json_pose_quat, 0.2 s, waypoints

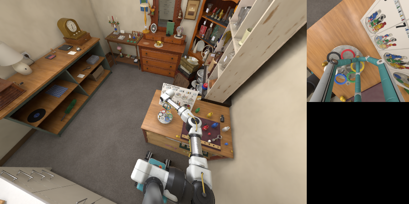R 663 100 907, 1 0 -100, 49 -87 0, 0, tips 0 -4 199, 6 3 200, -5 3 200. Base. Camera 41 22 1972, 51 20 -84, 37 -93 0
{"arm": {"position": [0.663, 0.100, 0.907], "rotation": [0.001, 0.967, 0.255, 0.004], "gripper": 0.000, "thumb": [0.000, -0.004, 0.199], "index": [0.006, 0.003, 0.200], "middle": [-0.005, 0.003, 0.200]}, "base": [0.000, 0.000, 0.000]}

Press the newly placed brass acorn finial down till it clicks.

{"arm": {"position": [0.662, 0.100, 0.886], "rotation": [0.000, 0.967, 0.256, 0.001], "thumb": [0.000, 0.004, 0.197], "index": [-0.003, -0.002, 0.196], "middle": [0.006, -0.003, 0.196]}}
